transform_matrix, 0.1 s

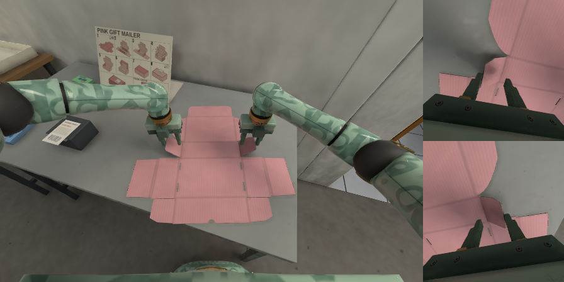R 540 -145 847, 0 6 -100, 1 -100 -6, 48. L 539 152 848, 1 -5 -100, 2 -100 5, 48. Base. Head 0 52. Camera 144 0 1358, 62 0 -79, 0 -100 0
right matrix: 1.000 0.006 -0.005 0.540 0.006 -0.998 0.058 -0.145 -0.004 -0.058 -0.998 0.847; gripper: 0.048
left matrix: 1.000 0.018 0.009 0.539 0.018 -0.999 -0.049 0.152 0.008 0.049 -0.999 0.848; gripper: 0.048
base: 0.000 0.000 0.000
head: 0.001 0.907

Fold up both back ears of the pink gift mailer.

right matrix: 1.000 0.006 -0.005 0.539 0.006 -0.997 0.075 -0.118 -0.005 -0.075 -0.997 0.860; gripper: 0.045
left matrix: 1.000 0.018 0.008 0.539 0.019 -0.998 -0.066 0.124 0.007 0.067 -0.998 0.861; gripper: 0.045
